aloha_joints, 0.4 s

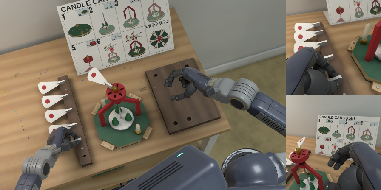R joints 87 82 -85 126 87 -39 49, 430 -162 266, 10 67 -74, 99 0 14, 29, tips 15 25 124, 24 69 125, 6 69 125, -10 40 66, -21 39 59. L joints 80 60 -113 100 66 -28 34, 466 181 19, 0 -56 -83, -100 1 0, 0, tips 16 -38 124, 17 -55 126, 6 -44 70, -10 -40 62, -21 -39 56. Torso joints 642. Base. Camera -37 88 1307, 42 -14 -90, -32 -95 -1
[1.400, 1.039, -1.967, 1.740, 1.155, -0.486, 0.590, 0.00, 0.016, -0.038, 0.124, 0.017, -0.055, 0.126, 0.006, -0.044, 0.070, -0.010, -0.040, 0.062, -0.021, -0.039, 0.056, 1.526, 1.431, -1.481, 2.193, 1.521, -0.684, 0.861, 0.31, 0.015, 0.025, 0.124, 0.024, 0.069, 0.125, 0.006, 0.069, 0.125, -0.010, 0.040, 0.066, -0.021, 0.039, 0.059, 0.642, 0.000, 0.000, 0.000]

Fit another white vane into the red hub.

[1.401, 1.046, -1.957, 1.755, 1.153, -0.500, 0.603, 0.00, 0.016, -0.047, 0.122, 0.018, -0.046, 0.123, 0.007, -0.044, 0.065, -0.010, -0.040, 0.059, -0.021, -0.039, 0.053, 1.527, 1.431, -1.481, 2.193, 1.521, -0.684, 0.861, 0.31, 0.015, 0.025, 0.124, 0.024, 0.069, 0.125, 0.006, 0.069, 0.125, -0.010, 0.040, 0.066, -0.021, 0.038, 0.058, 0.642, 0.000, 0.000, 0.000]
